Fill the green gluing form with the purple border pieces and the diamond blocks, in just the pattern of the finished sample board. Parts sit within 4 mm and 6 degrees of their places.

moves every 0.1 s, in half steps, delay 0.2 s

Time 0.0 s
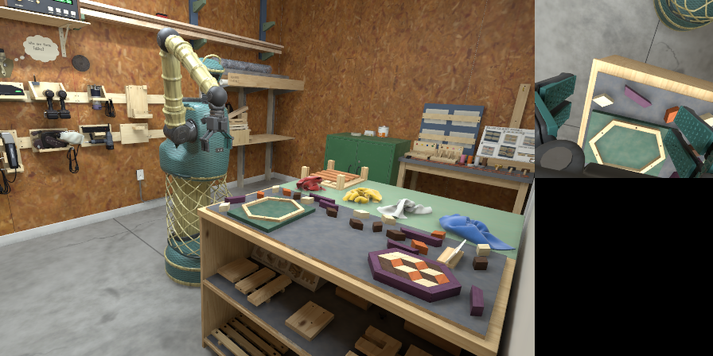C516 R447563582501600500570500572112e376440656

hold
Re487504491
Re468508475
Re457512465
Re452516461
Re452520461
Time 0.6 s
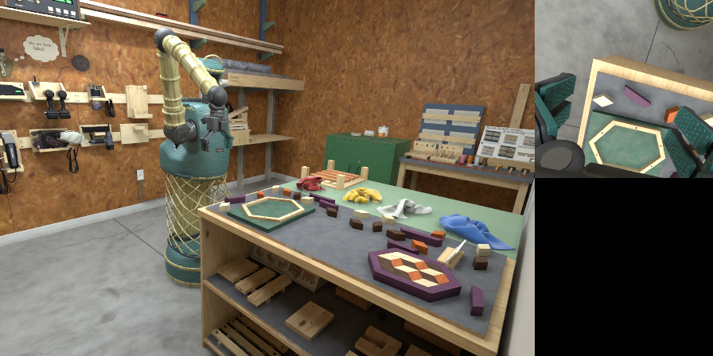C516 R446563582501600500570500572112e370441651

Re452522461
R500498500e454522460
R500498500e453524458
Re455528457
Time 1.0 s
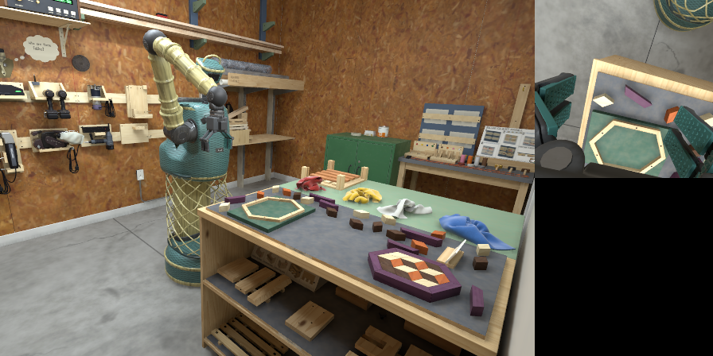C516 R447562582501600500570500572112e360446643

Re458530458
Re458532458
Re459536457
Re459538457
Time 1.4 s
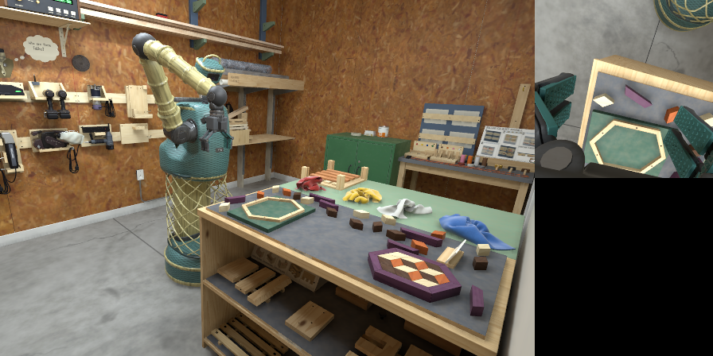C516 R447562582501600500570499572112e351452634

R500500500e461540457
R500500500498500501500e463542456
Re466544457
Re468544458
